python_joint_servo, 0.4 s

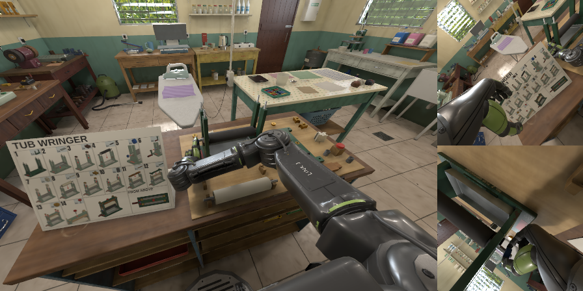R joints 79 11 -107 92 10 -97 -75, 598 -68 114, 92 -25 30, 25 -20 -95, 10, tips 16 30 124, 16 64 125, 6 45 62, -10 43 56, -22 42 51. L joints 103 79 -52 119 100 -100 28, 352 330 350, 0 0 -100, -97 25 0, 64, tips 15 -7 125, 21 -86 126, 4 -87 126, -13 -87 122, -27 -89 109. Torso joints 438. Base. Head -17 42. Camera 103 -20 534, 71 -21 -67, -29 -96 0
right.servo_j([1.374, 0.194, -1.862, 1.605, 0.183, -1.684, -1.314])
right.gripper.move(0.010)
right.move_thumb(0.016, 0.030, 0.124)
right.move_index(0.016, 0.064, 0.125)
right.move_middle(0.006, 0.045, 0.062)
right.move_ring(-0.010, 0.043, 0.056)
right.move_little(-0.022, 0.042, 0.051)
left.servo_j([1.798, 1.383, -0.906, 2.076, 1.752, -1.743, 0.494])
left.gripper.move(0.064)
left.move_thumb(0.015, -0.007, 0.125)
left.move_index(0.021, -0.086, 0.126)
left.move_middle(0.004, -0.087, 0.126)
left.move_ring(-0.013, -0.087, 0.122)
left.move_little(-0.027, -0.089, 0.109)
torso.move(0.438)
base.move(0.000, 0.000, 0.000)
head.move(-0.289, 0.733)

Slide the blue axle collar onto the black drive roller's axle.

right.servo_j([1.355, 0.321, -1.770, 1.736, 0.157, -1.508, -1.141])
right.gripper.move(0.000)
right.move_thumb(0.017, 0.041, 0.121)
right.move_index(0.017, 0.052, 0.122)
right.move_middle(0.006, 0.045, 0.063)
left.servo_j([1.797, 1.385, -0.906, 2.076, 1.752, -1.741, 0.492])
